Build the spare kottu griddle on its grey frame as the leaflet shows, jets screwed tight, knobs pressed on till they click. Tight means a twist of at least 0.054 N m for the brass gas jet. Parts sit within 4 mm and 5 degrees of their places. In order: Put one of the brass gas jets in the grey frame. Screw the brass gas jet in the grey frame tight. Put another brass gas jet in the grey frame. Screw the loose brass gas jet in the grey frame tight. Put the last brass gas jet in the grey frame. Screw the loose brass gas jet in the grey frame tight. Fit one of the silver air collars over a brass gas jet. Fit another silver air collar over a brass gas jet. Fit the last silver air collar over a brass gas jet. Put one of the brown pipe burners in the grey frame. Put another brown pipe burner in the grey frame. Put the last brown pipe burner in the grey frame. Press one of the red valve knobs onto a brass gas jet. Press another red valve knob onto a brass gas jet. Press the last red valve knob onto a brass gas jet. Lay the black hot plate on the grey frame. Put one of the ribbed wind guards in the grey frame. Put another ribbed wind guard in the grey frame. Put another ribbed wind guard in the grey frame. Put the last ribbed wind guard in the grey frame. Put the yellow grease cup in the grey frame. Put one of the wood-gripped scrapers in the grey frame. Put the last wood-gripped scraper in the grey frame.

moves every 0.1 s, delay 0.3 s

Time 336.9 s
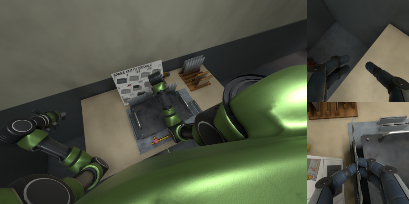C561 R525665378550586511536491407000t500492644i512507646m488507646e538652285 L361645298460590517553508584030t500524645i512477647m488478647e427651236

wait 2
R501499499t500524487m500477487
Rt500517492i500484492m500483492
Rt500505498i500495498m500495498
Rt500499500i500501500m500501500
Rt500498500i500502500m500502500
Rt500497500i500503500m500503500
Rt500496500i500505500m500505500
Rt500494500i500506500m500506500
Rt500496500
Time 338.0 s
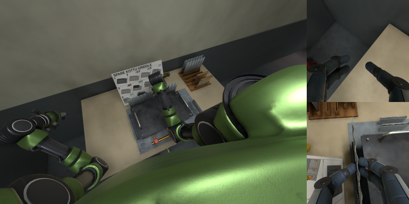C561 R525665378550586511536491407003t500489645i512509646m488509646e538652285 L361645298460590517553508584030t500524645i512477647m488478647e427651236

R501500499
hold
R499498499m500501500
R494488498
